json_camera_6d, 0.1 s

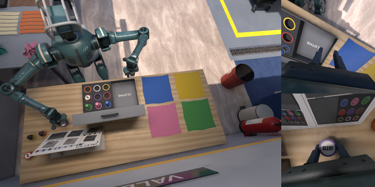R -636 248 1179, -2 54 84, -95 26 -19, 50. L -85 -152 1187, -10 33 94, 91 -35 22, 36. Base. Camera 1287, 10 -31 -94
{"right": {"position": [-0.636, 0.248, 1.179], "rotation": [0.316, 0.803, -0.505, -0.949, 0.256, -0.186], "gripper": 0.050}, "left": {"position": [-0.085, -0.152, 1.187], "rotation": [-0.404, -0.875, 0.268, 0.909, -0.351, 0.225], "gripper": 0.036}, "base": [0.000, 0.000, 0.000]}

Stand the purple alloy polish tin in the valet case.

{"right": {"position": [-0.636, 0.245, 1.173], "rotation": [0.316, 0.803, -0.506, -0.949, 0.256, -0.186], "gripper": 0.045}, "left": {"position": [-0.085, -0.152, 1.187], "rotation": [-0.404, -0.875, 0.268, 0.909, -0.351, 0.225], "gripper": 0.036}, "base": [0.000, 0.000, 0.000]}
